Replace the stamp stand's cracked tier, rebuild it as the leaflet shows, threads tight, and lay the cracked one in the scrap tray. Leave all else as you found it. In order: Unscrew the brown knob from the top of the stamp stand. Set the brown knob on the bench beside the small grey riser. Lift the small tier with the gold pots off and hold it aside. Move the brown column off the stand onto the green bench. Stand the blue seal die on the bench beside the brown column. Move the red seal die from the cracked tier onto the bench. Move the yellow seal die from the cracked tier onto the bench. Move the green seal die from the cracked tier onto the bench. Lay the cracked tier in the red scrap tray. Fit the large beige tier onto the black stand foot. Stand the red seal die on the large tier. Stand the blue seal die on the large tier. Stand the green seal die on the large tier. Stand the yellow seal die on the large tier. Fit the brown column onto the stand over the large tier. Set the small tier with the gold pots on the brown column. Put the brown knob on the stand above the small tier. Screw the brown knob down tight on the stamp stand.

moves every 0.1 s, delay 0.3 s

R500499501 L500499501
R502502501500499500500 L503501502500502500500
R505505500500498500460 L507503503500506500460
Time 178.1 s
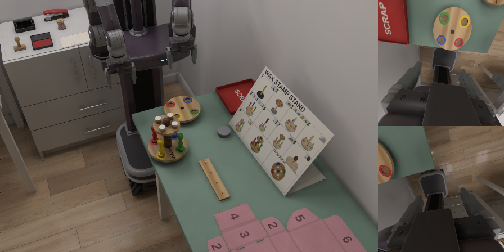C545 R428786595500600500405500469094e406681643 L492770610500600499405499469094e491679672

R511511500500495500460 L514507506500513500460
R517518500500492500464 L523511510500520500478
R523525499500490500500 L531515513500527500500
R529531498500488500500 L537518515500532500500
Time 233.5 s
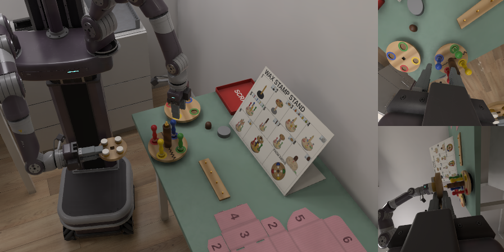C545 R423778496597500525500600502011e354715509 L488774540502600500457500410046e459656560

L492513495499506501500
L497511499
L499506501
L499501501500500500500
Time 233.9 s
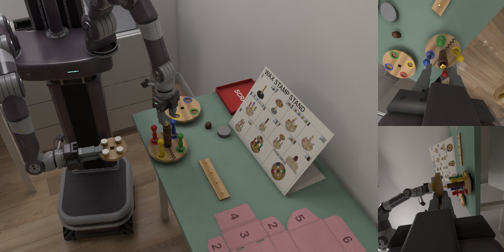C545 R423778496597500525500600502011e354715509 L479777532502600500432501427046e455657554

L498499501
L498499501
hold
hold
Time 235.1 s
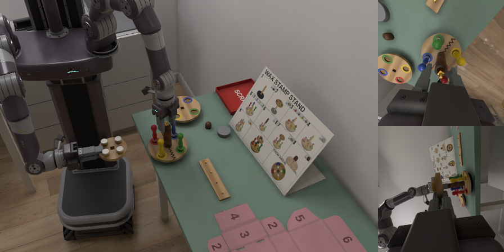C545 R423778496597500525500600502011e354715509 L479785532501600500431500428046e458663551

L499502501500500500460
L499500501500500500463
hold
L499499501
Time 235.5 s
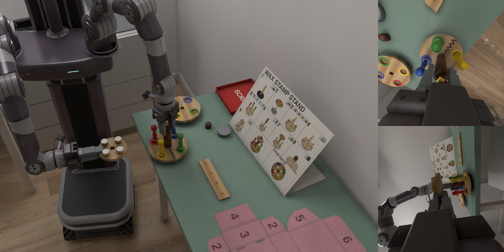C545 R423778496597500525500600502011e354715509 L479789532501600500431501428029e460667549

L499495501
L499488501
L498477501
L498467501
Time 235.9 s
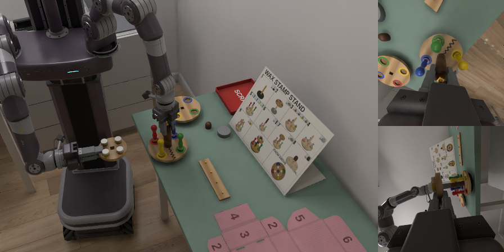C545 R423778496597500525500600502011e354715509 L479789532501600500431500428029e460667549

L499460502
L499455502
L499453501
L499454501
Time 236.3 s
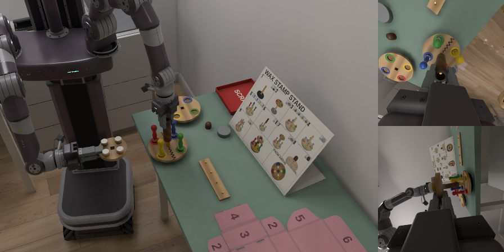C545 R423778496597499525500600502011e354715509 L479779532501600500431500428029e456660552

L499457501
L500461501
L504471502
L509484503
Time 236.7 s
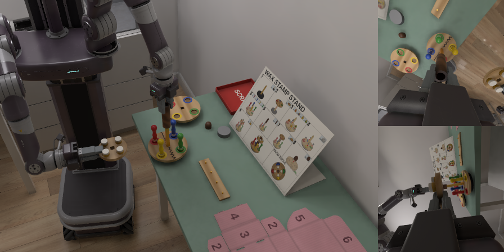C545 R423778496597499525500600502011e354715509 L479759532501600499431500428029e448647560

L517503505
L525520507
L532533509
L536541511
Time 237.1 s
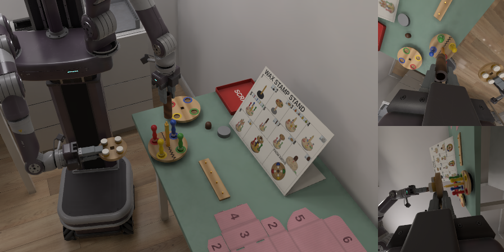C545 R423778496597500525500600502011e354715509 L481749533501600500431500428029e444642565

L537544511
L537545511
L537545511
L536544511
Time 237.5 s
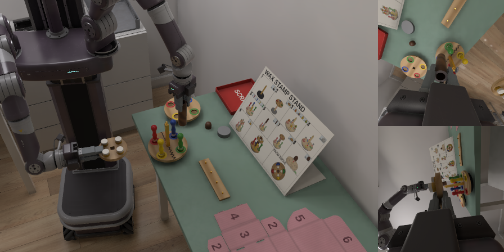C545 R423778496597500525500600502011e354715509 L496765537500600500431500428029e457651561

L532542510
L526538508
L517530506
L509521503499500499500
